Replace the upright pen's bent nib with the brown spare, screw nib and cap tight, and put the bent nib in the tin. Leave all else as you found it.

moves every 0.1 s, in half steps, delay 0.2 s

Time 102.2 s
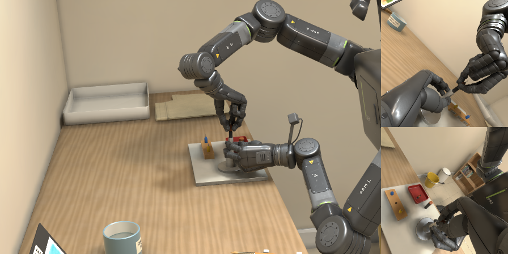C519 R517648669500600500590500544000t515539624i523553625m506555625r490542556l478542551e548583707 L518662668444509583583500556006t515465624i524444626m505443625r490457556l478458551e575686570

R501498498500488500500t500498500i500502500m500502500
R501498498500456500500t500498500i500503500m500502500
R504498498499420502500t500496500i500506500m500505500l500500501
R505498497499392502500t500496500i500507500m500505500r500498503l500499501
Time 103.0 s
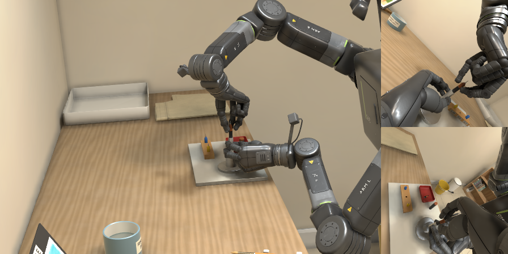C519 R518648669500600499560501580013t515533624i524562625m506562625r490540559l478541552e549581705 L518662668444509583583500556006t515465624i524444626m505443625r490457556l478458551e575686570

R503498500500380500500r500500502l501499503
R504498501500382500500l501499503
R504498501500382500500r500500502
R504498501502382501500r500500502l500500501e533496586
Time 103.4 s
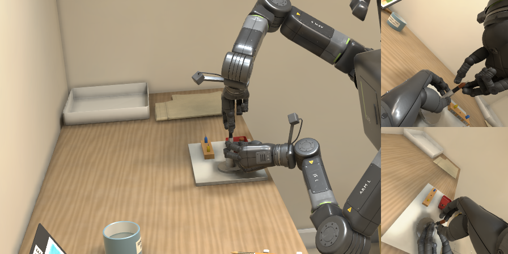C519 R518648669500600500486500599014t515533624i524561625m506562625r490540563l479539557e553575710 L518662668444509583583500556006t515465624i524444626m505443625r490457556l478458551e575686570

R504498501500380500500r500500502l500500501
R503496503500380500500 Li497514494
R503498503500382500500e547534613
R503498503500380500500
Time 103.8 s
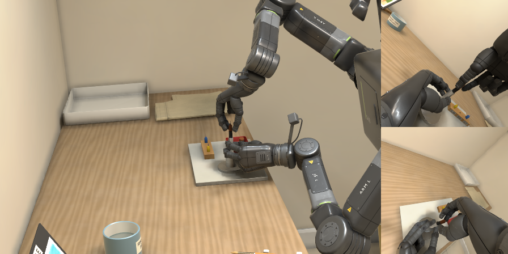C519 R518648669500600500420500561013t515533624i524561625m506562625r490540565l479539559e559575726 L518662668444509583583500556006t515465624i524444626m505443625r490457556l478458551e575686570

R503498503500380500500
R500498503499388502500e546558586
R499498502499396502500
R499498502499414502500t500504500i500495500m500496500
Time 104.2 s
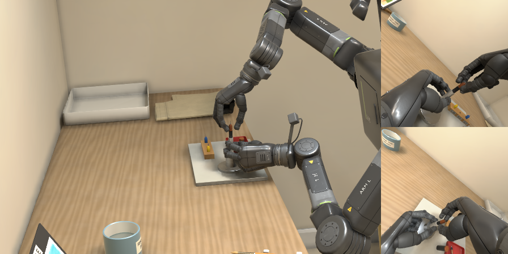C519 R519648669501600500401501487013t515533624i524561625m506562625r490540566l479539560e567583746 L518662668444509583583500556006t515465624i525444626m505443625r490457556l478458551e575686570

R500498500500444500500m500495500
R500498500500472500500t500504500i500494500m500495500
R501498498500488500500t500504500i500494500m500495500
R501498498500492500500t500504500i500494500m500495500
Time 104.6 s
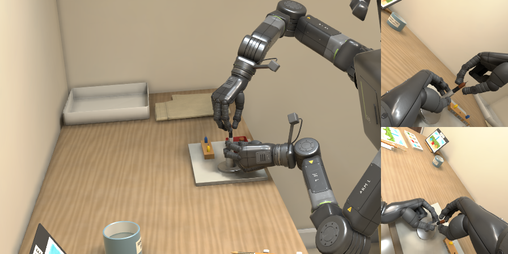C519 R518648670500600500423500436008t515535624i524558626m506559625r490540566l479539560e572591756 L518662668444509583583500556006t515465624i525444626m505443625r490457556l478458551e575686570

R501498498500492500500t500502500i500497500m500495500
R501498498500506500500t501503499i499498499m500499499
R504498498500538500500t501507497i498496498m500497497r500500498l500501498e499478489
R505498497500572500500t501510496r500500497l501500497
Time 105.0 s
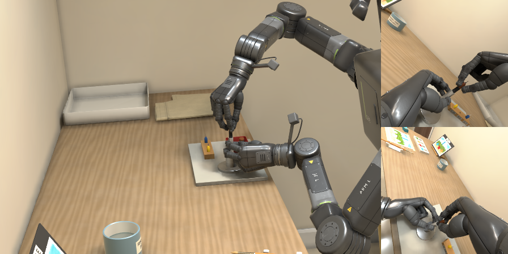C519 R518648670500600500428500431001t515537625i524553626m506555626r490540566l479539560e572592756 L518662668444509583583500556006t515465624i525444626m505443625r490457556l478458551e575686570

R504498495500594500500i499494498m500495498
R502498494500606500500t501508498r500500497l501500497
R501498496500612500500r500500497
R501498496500620500500l500500498
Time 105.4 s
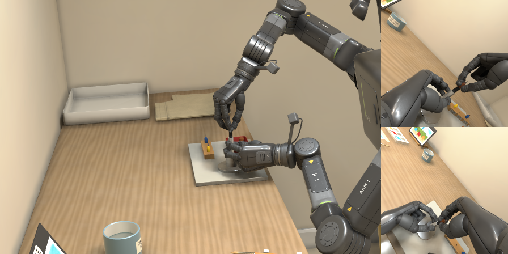C519 R519648670500600500408500462000t515539624i524553626m506555625r490540563l479539557e571587752 L518662668444509583583500556006t515465624i525444626m505443625r490457556l478458551e575686570

R501498496500624500500i498496498r500500497l500500498
R501498496500626500500e449464379
R501498496501628498500i498495498r500501497l500501498
R501498496501628498500
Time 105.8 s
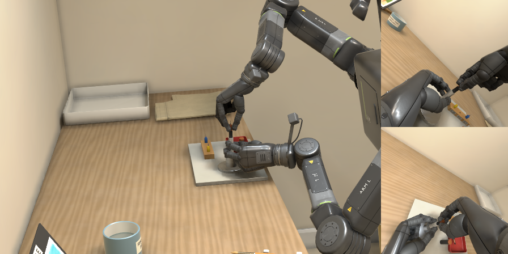C519 R518648669500600499406500535000t515539624i524552625m507554625r491540560l479539554e561579735 L518662668444509583583500556006t515465624i525444626m505443625r490457556l478458551e575686570

R501498496501626498500e468498404
R500498497501624498500r499501499l500501499e476500413
R500498497500626500500
R500498500500626500500
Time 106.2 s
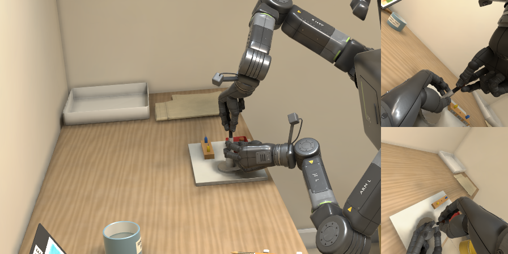C519 R518648669500600500461500592000t514539624i524552625m507554626r491541557l479540553e554576715 L518662668444509583583500556006t515465624i525444626m505443625r490457556l478458551e575686570

R500498500500624500500i499495498r500501499l500501499
R499498502500622500500e485526487
R500498500500624500500
R500498503499626502500
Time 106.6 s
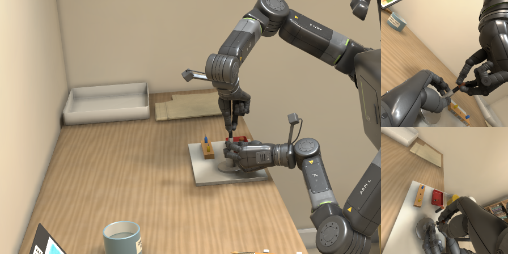C519 R518648669500600500541500591000t514539624i524552626m507554626r490542557l478541552e550579705 L518662668444509583583500556006t515465624i525444626m505443625r490457556l478458551e575686570

R500498503500604500500i499496499m499496498
Rt501502499i499501500m500500499r500500503l501498502
R503498500500516500500t501496500i500506500m500505500r500498508l501498507
Rt500493501i501508500m500507500r500499506l500498505
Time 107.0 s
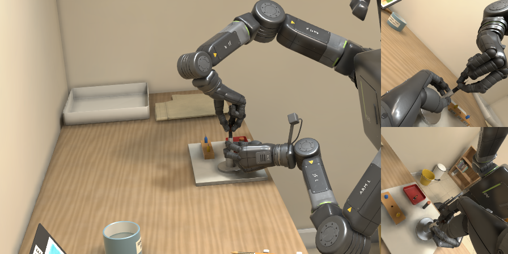C519 R517648669500600500593500536000t514539624i524553626m506555626r490542556l478542551e548583708 L518662668444509583583500556006t515465624i525444626m505443625r490457556l478458551e575686570

Rt500493500i500508499m500506500l500499503
Rt500496500r500500502l500500502
Ri499501500m500501500
R503498500500494500500r500500502
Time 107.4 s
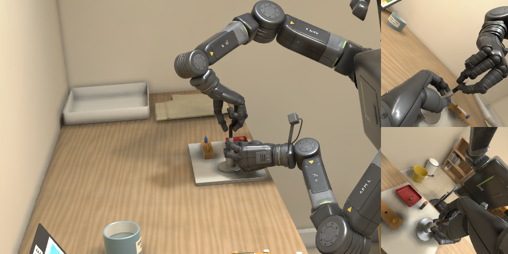C519 R517648669500600500596500529012t515534624i525560625m506561625r490541563l478539557e548584709 L518662668444509583583500556006t515465624i525444626m505443625r490457556l478458551e575686570

R503498500500460500500r500500502l500500502e502490481
R504498498500418500500
R504496495500388500500r500499501
R504496495500380500500
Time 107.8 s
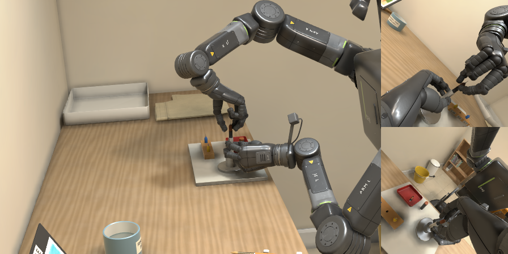C519 R517648669500600500593500536014t515532624i524561625m506562625r490541565l478539559e548583708 L518662668444509583583500556006t515465624i525444626m505443625r490457556l478458551e575686570

R504496498500380500500l501500500e514474501
R503498500500380500500
R504498501502380501500
R506498499500380500500
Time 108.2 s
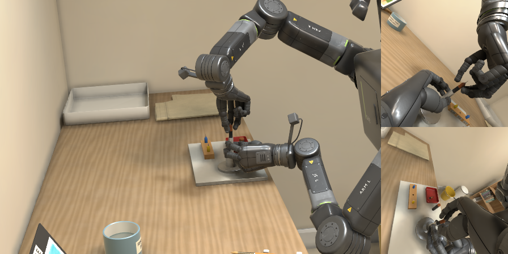C519 R517648669500600500544500590014t515532624i524561625m506562625r490540566l478539560e550579705 L518662668444509583583500556006t515465624i525444626m505443625r490457556l478458551e575686570

R504498501500380500500e529478560
R504498501500380500500
R504498501500380500500
R504498501500380500500
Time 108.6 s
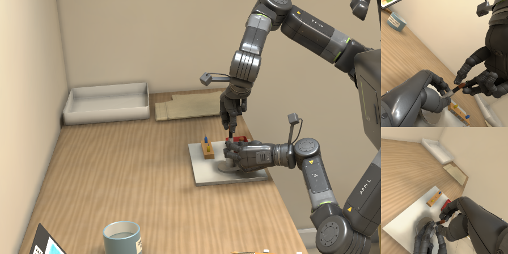C519 R518648669500600500467500594014t515532624i524561625m506562625r490540566l479539560e554575714 L518662668444509583583500556006t515465624i525444626m505443625r490457556l478458551e575686570

R503496503499380502500e544522608
R503498503499382502500
R502498501500380500500
R502498501500382500500 Lt502478491i496515494m501508496
